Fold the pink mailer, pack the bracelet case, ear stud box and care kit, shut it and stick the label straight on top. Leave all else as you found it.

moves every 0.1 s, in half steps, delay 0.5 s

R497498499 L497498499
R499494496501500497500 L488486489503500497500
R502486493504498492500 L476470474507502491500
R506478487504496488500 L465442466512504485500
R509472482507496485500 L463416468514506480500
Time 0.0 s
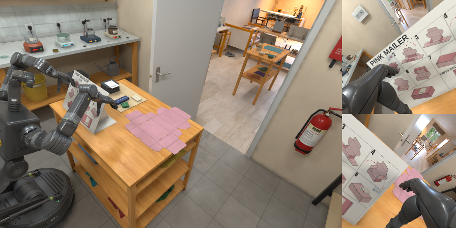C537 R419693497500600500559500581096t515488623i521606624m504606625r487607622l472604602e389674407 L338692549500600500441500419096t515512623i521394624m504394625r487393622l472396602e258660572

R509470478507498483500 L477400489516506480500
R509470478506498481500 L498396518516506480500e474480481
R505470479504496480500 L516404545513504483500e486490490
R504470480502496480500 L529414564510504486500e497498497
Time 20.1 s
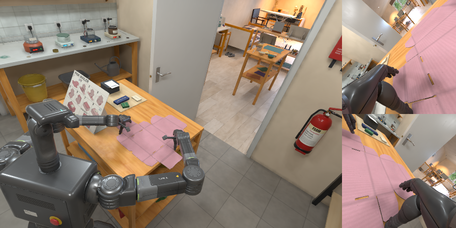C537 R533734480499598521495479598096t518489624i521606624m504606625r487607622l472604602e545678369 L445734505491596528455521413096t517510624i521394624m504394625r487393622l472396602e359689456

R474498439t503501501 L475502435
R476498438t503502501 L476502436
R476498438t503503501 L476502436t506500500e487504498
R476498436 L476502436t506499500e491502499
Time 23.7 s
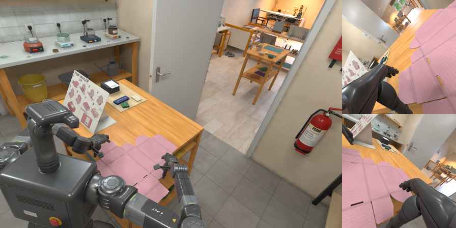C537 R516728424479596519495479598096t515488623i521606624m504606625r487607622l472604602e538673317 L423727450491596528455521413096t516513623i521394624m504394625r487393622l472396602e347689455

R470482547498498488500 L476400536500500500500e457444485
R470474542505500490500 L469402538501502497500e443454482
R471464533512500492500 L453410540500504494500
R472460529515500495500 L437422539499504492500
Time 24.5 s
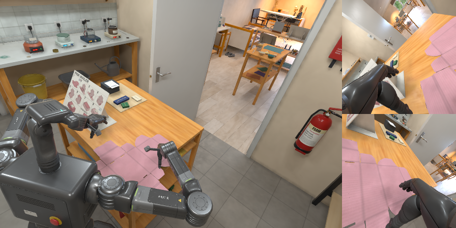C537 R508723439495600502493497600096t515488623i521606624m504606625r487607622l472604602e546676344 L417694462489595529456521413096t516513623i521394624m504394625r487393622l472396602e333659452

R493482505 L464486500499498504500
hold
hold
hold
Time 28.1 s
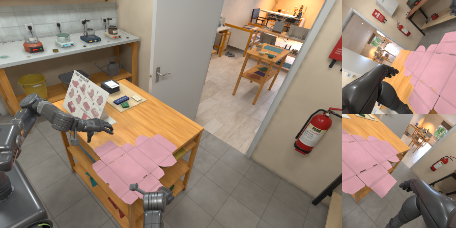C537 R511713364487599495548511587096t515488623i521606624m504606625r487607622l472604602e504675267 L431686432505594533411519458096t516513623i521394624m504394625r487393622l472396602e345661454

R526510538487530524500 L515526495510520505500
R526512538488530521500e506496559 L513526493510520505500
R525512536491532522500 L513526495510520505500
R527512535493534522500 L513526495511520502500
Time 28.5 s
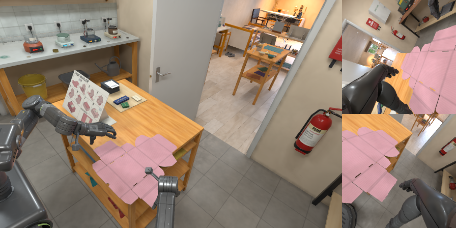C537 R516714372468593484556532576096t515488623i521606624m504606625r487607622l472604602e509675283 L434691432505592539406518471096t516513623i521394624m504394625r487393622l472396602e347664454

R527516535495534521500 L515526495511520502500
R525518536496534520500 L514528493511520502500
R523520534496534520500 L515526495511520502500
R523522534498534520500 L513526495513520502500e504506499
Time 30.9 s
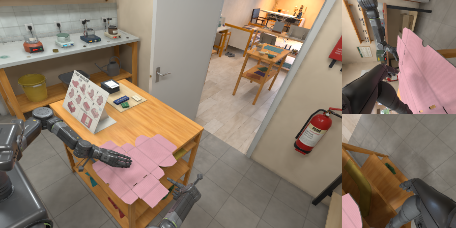C537 R531754413436533570544590499096t515488623i521606624m504606625r487607622l472604602e504700318 L457727428551562560421506561096t516513623i521394624m504394625r487393622l472396602e348683454

hold
hold
hold
R497496499 L499496498
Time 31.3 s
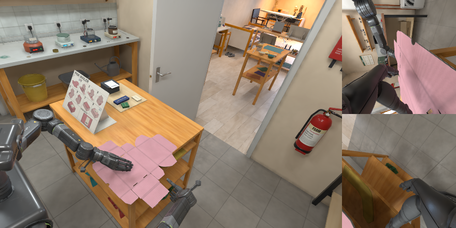C537 R531759415441529575540591497096t515488623i521606624m504606625r487607622l472604602e503703317 L458729427556559558426505567096t516513623i521394624m504394625r487393622l472396602e347685454

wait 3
R483496512501498502500 L499504498
R467494526499496504500 L500512500
R456494539499494504500 L500518500
R454494539499494504500 L498518501
R453496540500492506500 L500516500
R454494539500494506500 L499518498
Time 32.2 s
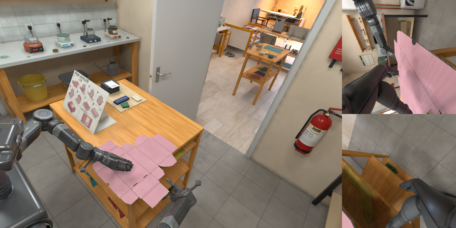C537 R530759416440528575540591497096t515488623i521606624m504606625r487607622l472604602e502703318 L459729427556559558426505567096t516513623i521394624m504394625r487393622l472396602e348685454

R461494535499494504500 L499520498
R469496526499496504500 L499520498
R474496522499496504500 L497522499
R473496520500498506500 L497522499
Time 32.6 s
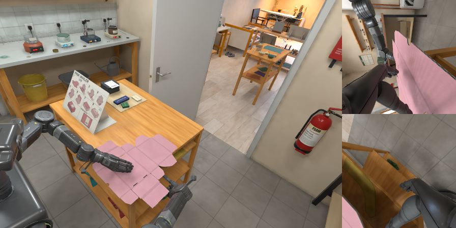C537 R522758423436526572537593499096t515488623i521606624m504606625r487607622l472604602e501704323 L459733428556559558426505567096t516513623i521394624m504394625r487393622l472396602e348688454

R476488515501502515500 L498522501
R478480510503504522500 L499520503499498503500t505499501
R486466507503498520500 Lt508498501i504500500
R487454507503490508500 Lt509498501
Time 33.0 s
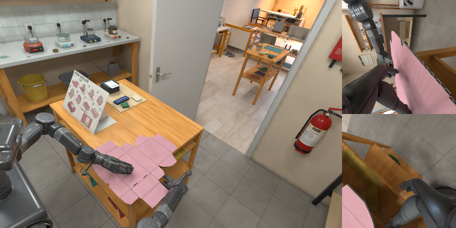C537 R515757429433524570534594500096t515488623i521606624m504606625r487607622l472604602e498704329 L459737427557558558426505567096t513513622i520394624m504394625r487393622l472396602e348691453

R491442505500478494500e508462516 Lt511497502
R491442499498470482500t500494498e510454518 Lt512496502i506500501
R492442496498468475500t499490497e509452514 L499516503t514496503i507500501
R492448494496470472500t499487496 Lt515495503i508500501
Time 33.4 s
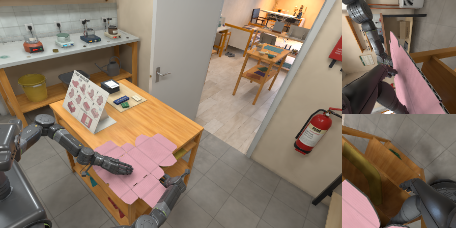C537 R511754431431516571523597500096t515490624i521606624m504606625r487607622l472604602e497705331 L459738427557558559426505567096t509514622i516394624m504394625r487393622l472396602e348693453

R488454489496470470500t498485495 Lt516495502i509500500
R486460484496468470500t498484495 Lt516495502
R480466479494468470500t497485495 Lt517495502i509501500
R477472476494468470500t496486495 Lt517494502i509500500
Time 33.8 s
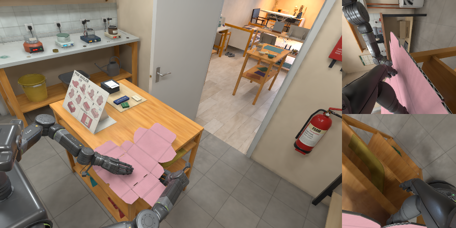C537 R509745430422523558531595504094t516497626i521606624m504606625r487607622l472604602e498698334 L459737427557558559426505567096t509514622i516394624m504394625r487393622l472396602e348693453

R474480473494470470500t495488495 Lt517493502i510500500
R472488469494470470500t494491496 Lt518493502
R475496471495472468500t494495497 Li510500500
R478502474495474468500t494498499 Lt518492502
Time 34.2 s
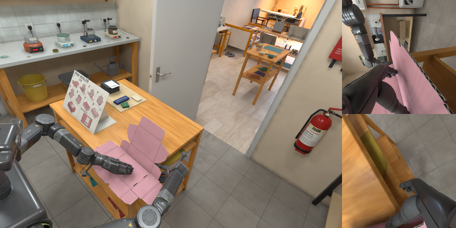C537 R507738427418540541547588509096t518489624i521606624m504606625r487607622l472604602e500691333 L459737427557557559426505567096t511514622i519395624m504394625r487393622l472396602e348693453

R485502482498482475500t495501500
R492502490497488486500t495503501 Lt518491502
R500498500500496494500t495503501 Lt519491502
R510496511t494504501
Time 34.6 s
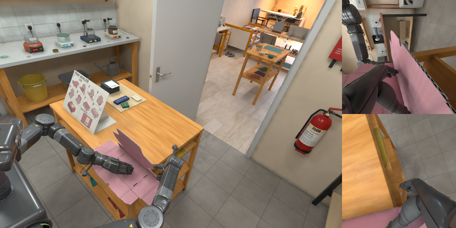C537 R502736422422558524562577516096t516479620i521606624m504606625r487607622l472604602e503686330 L459737427557557559426505567096t513514622i520395624m504394625r487393622l472396602e348692453

R526488527501504496500t495505501 Lt518491502
R544482540502506493500t496507502
R559488541502508489500t497510503 Lt517492502i509501501
R572500530504508486500t498513504e480488541 Lt516493502
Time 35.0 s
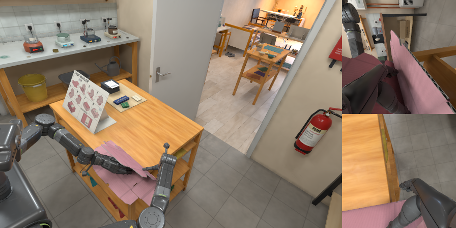C537 R500737420427567516569570520096t515481621i521606624m504606625r487607622l472604602e504684328 L459737427557557559426505567096t513514622i521394624m504394625r487393622l472396602e348692453

R578514511505508483500t496515505e490494520
R585522489504508482500t492517505 Lt515495501i508504501
R587520465503506484500t489519506 Lt515496501
R585516447502502487500t487521506 Lt514496501i508505502
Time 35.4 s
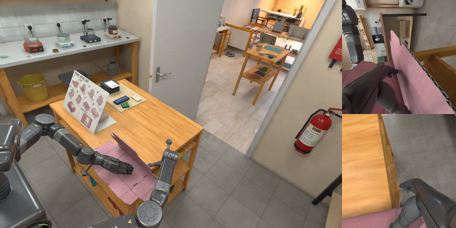C537 R507733426430569519571567519096t515478619i521606624m504606625r487607622l472604602e500682336 L459737428557557559426505567096t514513622i521393624m504394625r487393622l472396602e348692453

R572498445504500492500t501500500 Lt514496501i508505502
R554494449502500493500t504493498
R531494468t504491498 Lt513495501
R512496487501500497500t502495499
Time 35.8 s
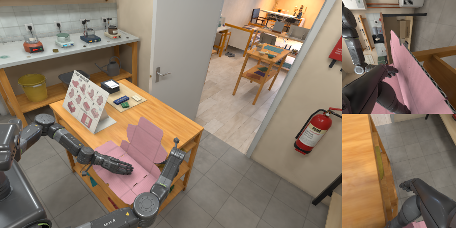C537 R522736426438574524578560516096t513491624i521606624m504606625r487607622l472604602e499682338 L459737427557557559426505567096t513513622i521392623m504394625r487393622l472396602e348692453

Lt512495501
Li508505502
hold
Lt511496501
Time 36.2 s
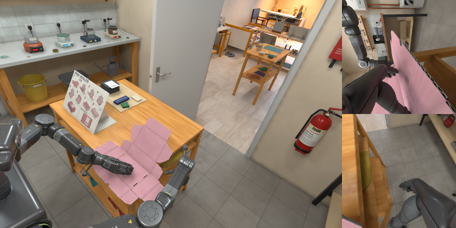C537 R533735417441577525581557516096t514490623i521606624m504606625r487607622l472604602e502682331 L459737427558557559426506567096t513514622i521394624m504394625r487393622l472396602e348692453

Li508506502
R503502501 Lt510496501
Lt509496501i508506502
Li508507502
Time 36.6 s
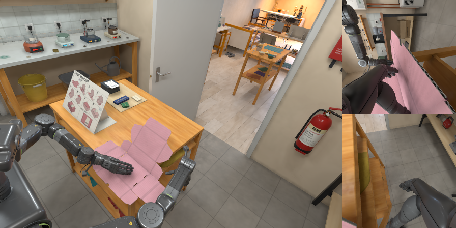C537 R533735417441577525581556517096t515488623i521606624m504606625r487607622l472604602e503682331 L459737428557557559426506566096t512513622i521393624m504394625r487393622l472396602e348693453

Lt508496501
Lt508496501
hold
Li508507502
hold
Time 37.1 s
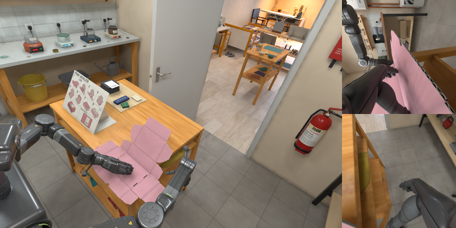C537 R534736417441577525581556517096t515488623i521606624m504606625r487607622l472604602e502682331 L459737427557557559425506566096t511512622i521393624m504394625r487393622l472396602e348693453

Li508508502
hold
Li507510503
Li507511503
Li507512503
Li507514504
R500500500 Li507515504
hold
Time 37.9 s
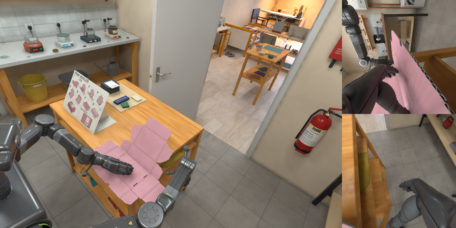C537 R534736417441577525581556517096t515488623i521606624m504606625r487607622l472604602e502682331 L459737427558557558426507567096t511511622i521394624m504394625r487393622l472396602e347693453

hold
R500500500 L495506504
L495490504t509496501
L497476503i506513503
R497494497500498500500 L496472501
R493480492501492496500 L496476501501500504500t499502501i502506501
R487466486501486491500 L498486501498500505500t496503501i497491499
R479450478504476486500e518472460 L501492502494500506500t496503500i495487497
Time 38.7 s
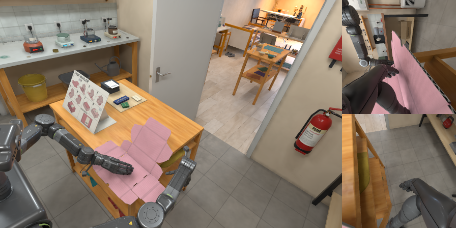C537 R534736417441577525581556517096t515488623i521606624m504606625r487607622l472604602e502682331 L459736427557558558426507567096t515509623i524399626m504394625r487393622l472396602e348692453

R476442473503466484500e517468458 L503496501493500509500t498502499i495488497
R471440472504460486500e513470459 L503496501493502509500i496494498
R465444474504458488500 L503496501492502507500
R464450475505458490500 L501496504492500507500
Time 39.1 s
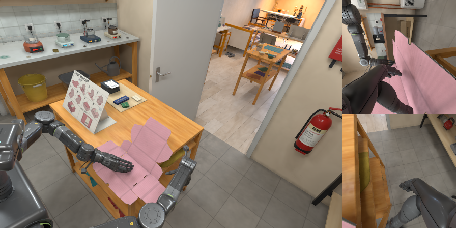C537 R533733416442578523581554521096t515488623i521606624m504606625r487607622l472604602e504681329 L459732428555560558426505567095t518510624i527407627m504394625r487393622l472396602e348687454

R462456475503458490500 L501496502492500507500
R460464476502458493500 L501496502492500507500e511472500
R459466478502458495500 L501496502492500507500
R459470478502458495500 L501496502492500507500
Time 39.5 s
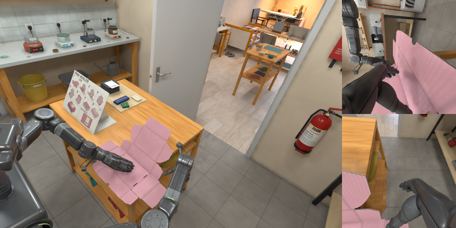C537 R528723410446583511579546541096t515488623i521606624m504606625r487607622l472604602e507675320 L460732428552566554426504567096t516512623i521395624m504394625r487393622l472396602e350683454

R457472481502458495500 L501496502494500506500
R457478481501458497500 L501496502494500506500
R455478482501458497500 L501498502494500506500
R455482482501458497500 L501496502494500506500
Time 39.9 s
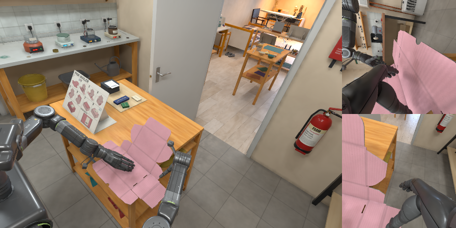C537 R521716405449586498566540563096t515488623i521606624m504606625r487607622l472604602e508673314 L460731429549571550426504567096t515512623i521395624m504394625r487393622l472396602e351678455

R455484482501458497500e501492496 L501498502494500506500
R455486482499458498500 L501496502494502506500
R454488484499456498500 L501498502494502506500
R454488484499456498500 L501496502494500506500
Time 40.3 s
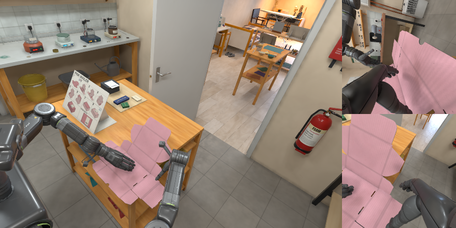C537 R513711401454588486547538580096t515488623i521606624m504606625r487607622l472604602e509673312 L460731429546575547425504566096t515512623i521395624m504394625r487393622l472396602e353674454

R452492485500456500500 L500496500494500506500
R454492484497458499500 L501498502494500506500
R454494484497458499500 L501496502493500505500
R454496484499458498500 L501496502493500505500
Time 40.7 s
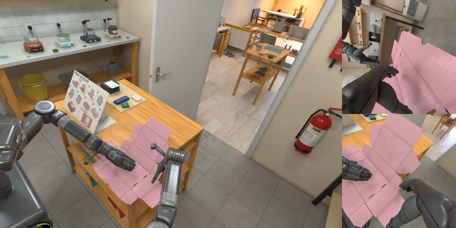C537 R506709397462589474523537590096t515488623i521606624m504606625r487607622l472604602e509671312 L461731429543579544426503567096t515512623i521395624m504394625r487393622l472396602e354670454

R455498486499458498500 L500496500494500506500
R455498486497458499500 L502496499496500506500
R455500486497458499500e496496518 L503498501494500506500e513478495
R455502486497458499500 L501498502493500505500
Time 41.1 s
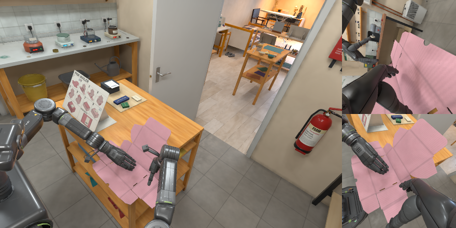C537 R497707394472589463497538593096t515488623i521606624m504606625r487607622l472604602e508672313 L461731430540583540426503567096t515512623i521395624m504394625r487393622l472396602e356666454

R454502484499458496500 L501494502493500505500
R454502484499458496500 L500496500496500506500
R457504485499458496500 L503496501496502506500
R457506485497458499500 L500498500494502506500
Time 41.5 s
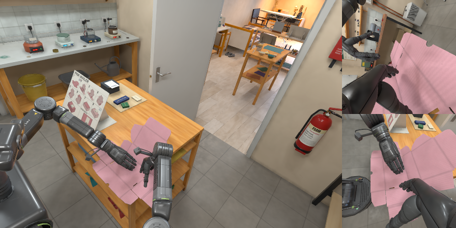C537 R488708391486588455468539587096t515488623i521606624m504606625r487607622l472604602e508672316 L462731430536586536425503567096t515512623i521395624m504394625r487393622l472396602e358663453

R457506485497458499500 L501498502494500506500
R457506485499458496500 L501498502494500506500
R459508485499458496500e494498519 L500496500495500504500
R459510485499458496500 L500496500495500504500
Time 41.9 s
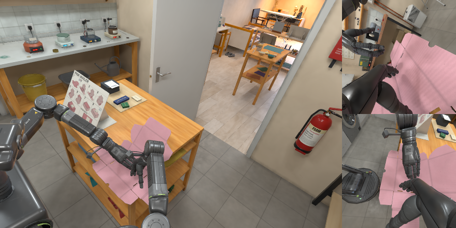C537 R482708388500588453449540576096t515488623i521606624m504606625r487607622l472604602e507672319 L462730430533588533426503567096t515512623i521395624m504394625r487393622l472396602e359660452

R459510485499458496500 L500496500495500504500e506498498
R459512487501458496500 L503498501494500506500e510504499
R461512486501458496500 L503496501494500506500
R463514485499458496500 L500498500494500506500
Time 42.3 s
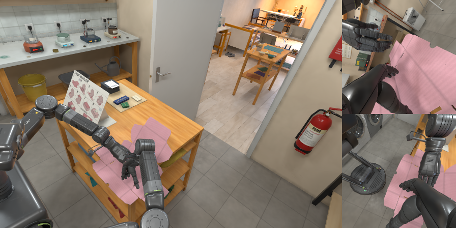C537 R474710385515588454430542558096t515488623i521606624m504606625r487607622l472604602e506673323 L462730431530591529426503567096t515512623i521395624m504394625r487393622l472396602e360661452

R462512483499456496500 L501494502495500504500
R462514483501458497500 L500498500495500504500
R462516483501458497500 L500498500496500506500
R465518485501458497500 L503496501496500506500
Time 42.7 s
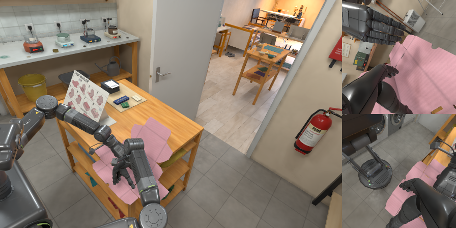C537 R467713383530587460418545536096t515488623i521606624m504606625r487607622l472604602e504673327 L462730431526593525426503567096t515512623i521395624m504394625r487393622l472396602e361662452

R468518486501458496500 L503496501496500506500
R468518486501458496500 L503496501493500505500
R468518486501458497500e490500520 L501498502493500505500
R469520485503458497500e493482515 L500498500496500506500
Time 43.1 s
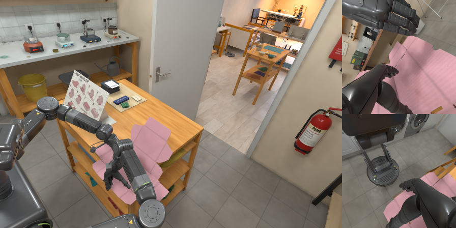C537 R461716381542586471412547511096t515488623i521606624m504606625r487607622l472604602e503675331 L463730431523595522426503567096t515512623i521395624m504394625r487393622l472396602e362663452

R474520486503458497500e491478516 L500496500496500506500
R476522485503458497500e491492516 L502496499496500506500
R476524485502458499500e491506516 L503496501495500504500
R476524485502458499500 L503498501495502504500
